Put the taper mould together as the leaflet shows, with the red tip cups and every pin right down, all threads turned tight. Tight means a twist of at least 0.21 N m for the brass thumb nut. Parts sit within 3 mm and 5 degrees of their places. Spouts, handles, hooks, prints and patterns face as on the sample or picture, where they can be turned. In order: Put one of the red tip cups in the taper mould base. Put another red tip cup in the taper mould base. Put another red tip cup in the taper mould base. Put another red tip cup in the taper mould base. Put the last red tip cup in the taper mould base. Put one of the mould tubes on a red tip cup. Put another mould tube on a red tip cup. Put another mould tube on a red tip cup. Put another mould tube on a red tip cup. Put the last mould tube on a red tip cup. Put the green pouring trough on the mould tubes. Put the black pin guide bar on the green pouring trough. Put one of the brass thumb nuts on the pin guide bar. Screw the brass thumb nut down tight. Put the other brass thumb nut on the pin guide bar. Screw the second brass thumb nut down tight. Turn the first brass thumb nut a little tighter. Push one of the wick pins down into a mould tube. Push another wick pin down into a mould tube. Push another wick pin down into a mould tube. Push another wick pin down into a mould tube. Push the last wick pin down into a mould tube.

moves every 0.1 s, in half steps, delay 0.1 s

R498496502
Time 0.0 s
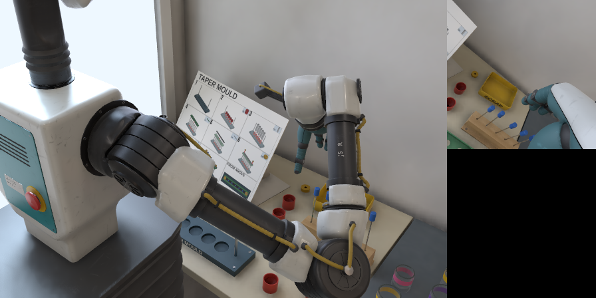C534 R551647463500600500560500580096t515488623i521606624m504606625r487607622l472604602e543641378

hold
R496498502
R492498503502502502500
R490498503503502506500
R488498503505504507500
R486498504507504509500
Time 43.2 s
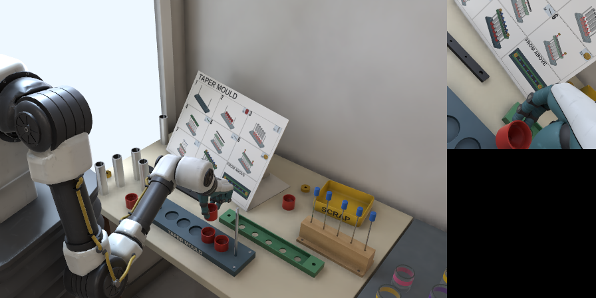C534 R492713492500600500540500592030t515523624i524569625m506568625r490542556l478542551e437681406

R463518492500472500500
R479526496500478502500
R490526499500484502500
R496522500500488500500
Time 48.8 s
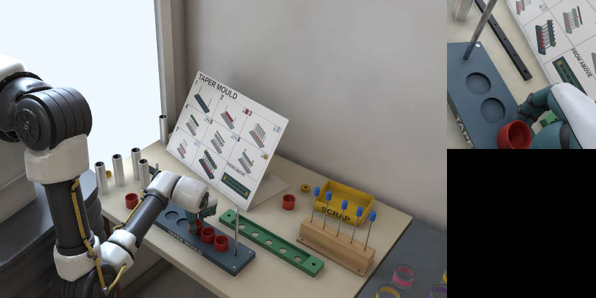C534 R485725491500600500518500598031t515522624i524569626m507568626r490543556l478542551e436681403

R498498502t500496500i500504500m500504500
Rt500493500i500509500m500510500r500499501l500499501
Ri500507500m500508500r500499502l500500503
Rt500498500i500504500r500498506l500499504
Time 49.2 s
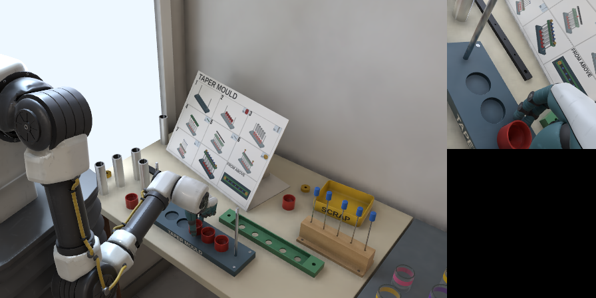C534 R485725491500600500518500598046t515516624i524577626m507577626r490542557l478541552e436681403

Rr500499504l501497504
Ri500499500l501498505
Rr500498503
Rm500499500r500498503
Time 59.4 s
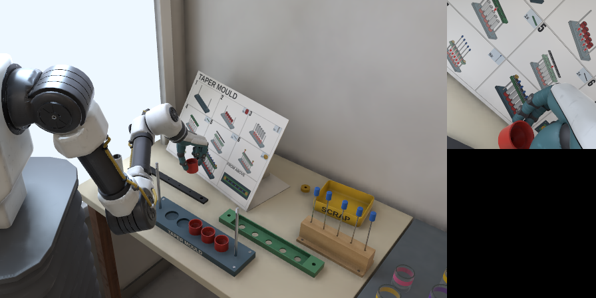C534 R475712548503600493568503573030t514523624i523568626m506569625r490543556l478542551e448679456

B496502535
B498501522
B499500510
hold
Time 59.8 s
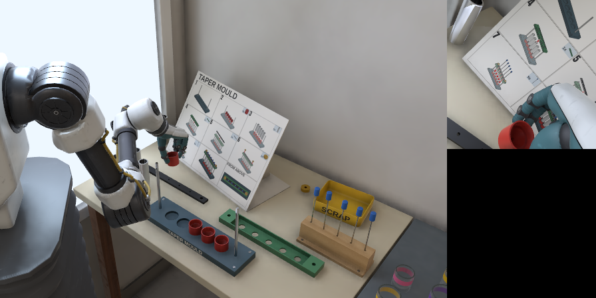C534 R463712554504600493561503579030t514523624i523568626m506569625r490543556l478542551e446679459

hold
Rt502511498
hold
hold
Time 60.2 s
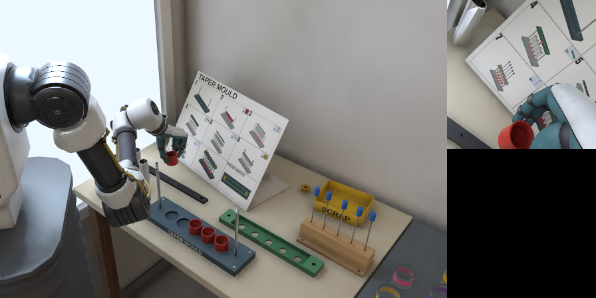C534 R463712555504600493561503579030t514523624i523568626m506569625r490543556l478542551e446679459

R514492480
R534490460502502500500
R555488431502502502500
R565492414504502502500
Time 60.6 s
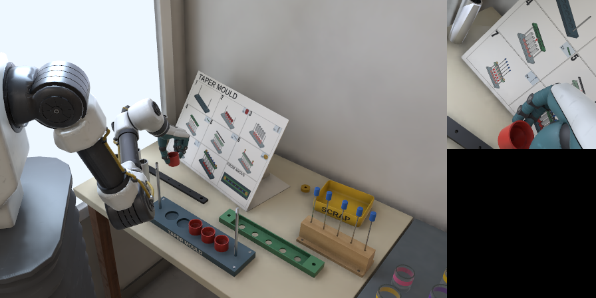C534 R467711550504600494562502579030t515523624i523568626m506569625r490543556l478542551e455677452

R565500400504502502500
R556510393504502502500
R536518389502502504500
R515520388502502504500
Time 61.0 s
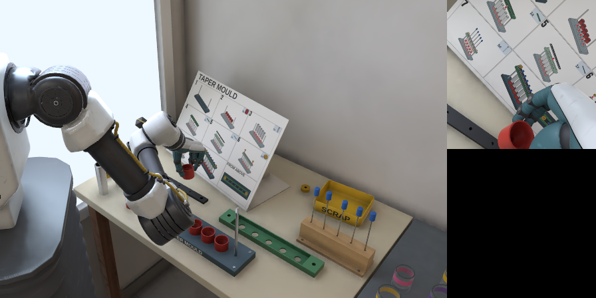C534 R480712531503600497563501578030t515523624i523568626m506568625r490543556l478542551e480663431

R495522388502502504500
R484520391502502502500
R477518406502502502500
R479516422502502502500
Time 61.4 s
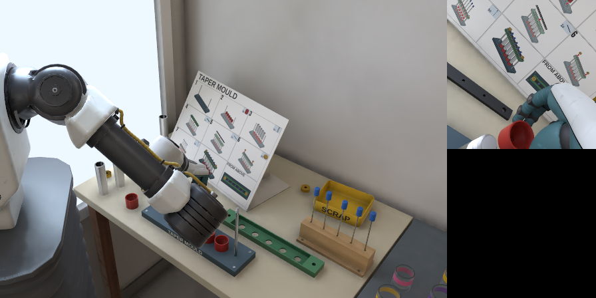C534 R479716510501600499564500577030t515523624i523568626m506568625r490543556l478542551e488648415

R482514444
R488514461500502500500
R490510479
R495510489
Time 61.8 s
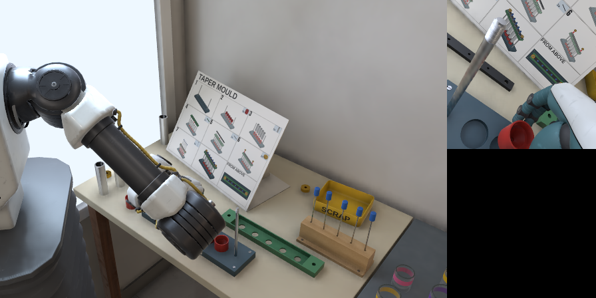C534 R476720499500600500565500576030t515523624i523568626m506568625r490543556l478542551e485647407

R495508494
hold
hold
hold
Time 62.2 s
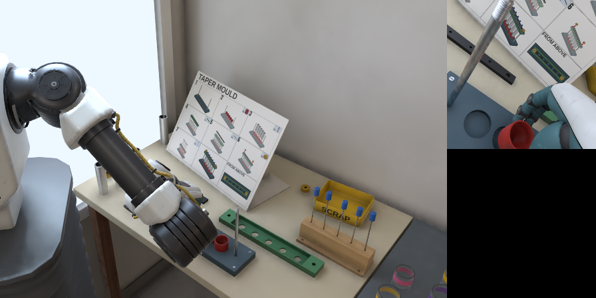C534 R476721498500600500565500576030t515523624i523568626m506568625r490543556l478542551e483648405

hold
hold
R496498502
R496500504
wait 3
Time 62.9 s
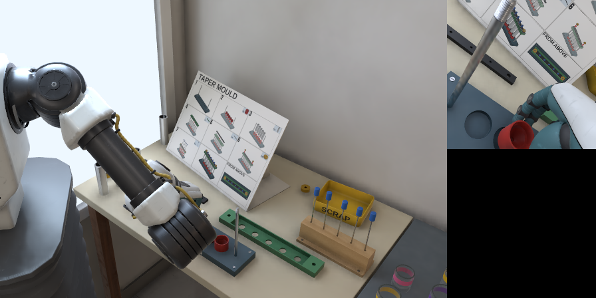C534 R476721498500600500565500576030t515523624i523568626m506568625r490543556l478542551e483649405

hold
R496502502
R494506503
R494510503
R496510502
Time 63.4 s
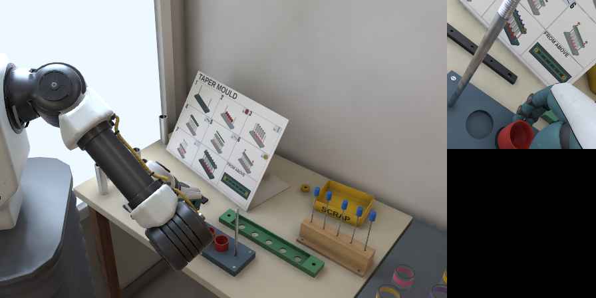C534 R475723498500600500565500576030t515523624i523568626m506568625r490543556l478542551e480651405

R498510502
R498510502
R498510502
R498508500
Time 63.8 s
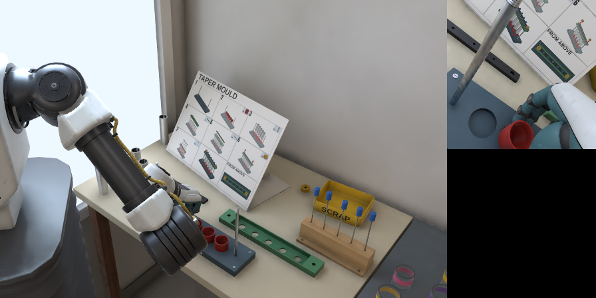C534 R476725498500600500565500576030t514523624i523568626m506569625r490543556l478542551e478653404

hold
hold
Ri500495499m500496499
Rt500505499i500497499m500498499
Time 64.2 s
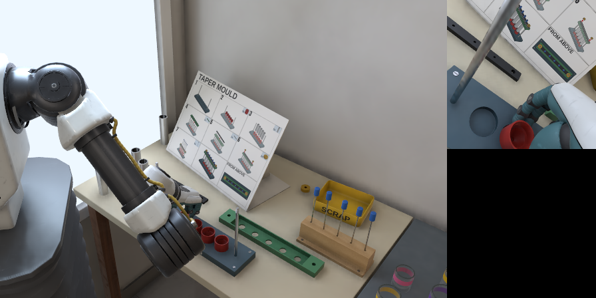C534 R476726498500600500565500576030t514523624i523568626m506569625r490543556l478542551e478654404

R496496502t500499500i500501500m500501500
Rt500497500i499502500m500502500
Rt500496500i499504500m500504500
Rt500493500i500509500m500508500r500498502l500499502
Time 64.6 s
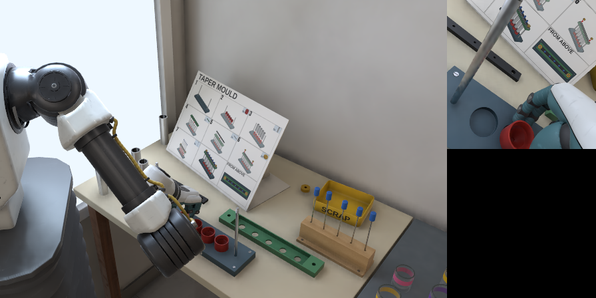C534 R475725498500600500565500576036t514520624i523571626m506571626r490543556l478542551e478654404

Rt501496500i500507500r500499504l500499503
Rm500504500r500497504l501497504
Rr500499506l501499505
R498486502r500499503
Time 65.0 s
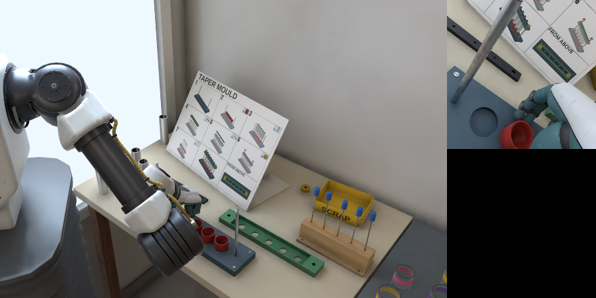C534 R475725498500600500565500576047t515516624i523578626m506578626r490540561l479539555e478654404

R496464500i501500500r500500502l500500503
R481448492502492498500t500496501i501504500m500504500r500500502
R454450481504480498500l500500502
R428464470504468498500t500497500r500500502
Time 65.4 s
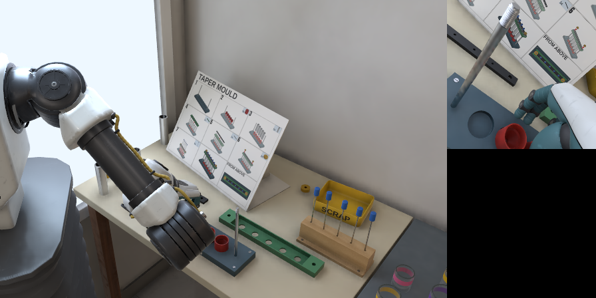C534 R472718497501600501561499580053t515513625i524581626m506581626r490540564l478539558e482648403

R414476466502462500500r500500502
R410488470502460500500
R414498484502460500500
R418506505502460500500
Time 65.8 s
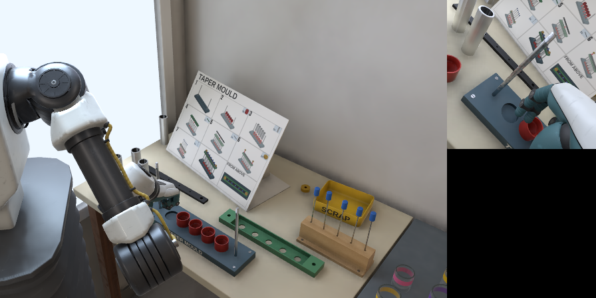C534 R456715491501600503539497592054t515512624i524581626m506582626r490540566l478539559e463653390

R423508527500460500500
R429508548500462500500
R437504562500462500500
R446502573498464500500
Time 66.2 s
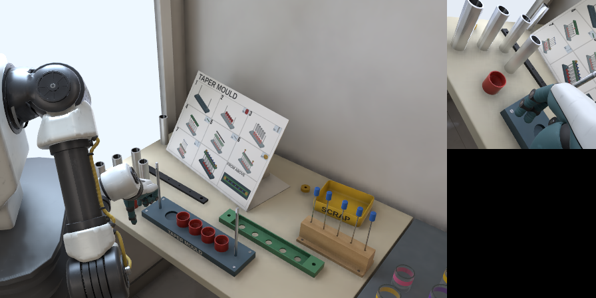C534 R443717498501600504514496599054t515512624i524582626m506582626r490540566l478539559e444665393

R457502579498466500500
R470504586496468500500
R480506587496470500500
R489506578496474500500
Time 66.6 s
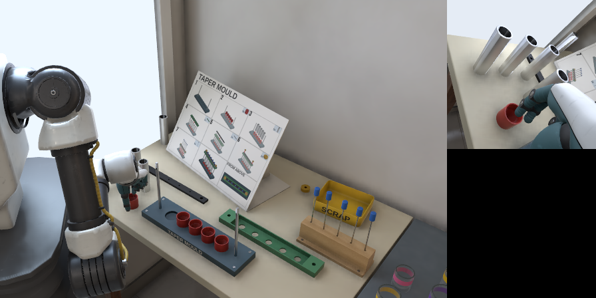C534 R436718514500600502493498600054t515512624i524582626m506582626r490540566l478539559e444674410

R493506559498482500500
R496502537500490500500
R498500516500496500500
hold
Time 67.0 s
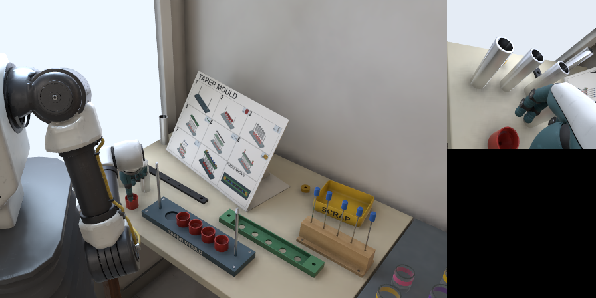C534 R436719522500600501484499599054t515512624i524582626m506582626r490540566l478539559e446677419

hold
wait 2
R498498500
R498500498
hold
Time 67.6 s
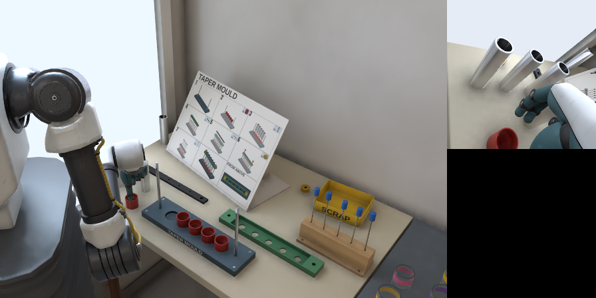C534 R436719522500600501484499599054t515512624i524582626m506582626r490540566l478539559e447677419

hold
hold
R498510500
R498524500
R498532500
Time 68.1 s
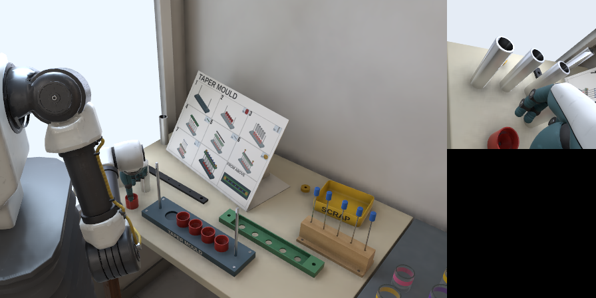C534 R436721522500600500484499599054t515512624i524582626m506582626r490540566l478539559e446677419

R498530502500498498500t500501500m500499500
R498526502t500505500i499497500m500497500r500500499
R498522502t500503500i500497500r500500501
R498514500t500504500r500500499
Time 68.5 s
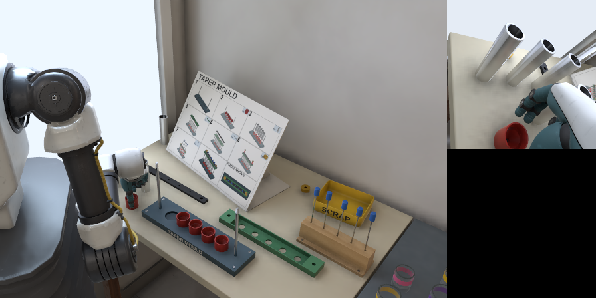C534 R436727522500600500483500599050t515514624i524580626m506580626r490540566l478539559e444677419

Rt500501500r500500501
Rt500499500
Rt500505500i500493500m500494500
Rt500511500i500487500m500488500
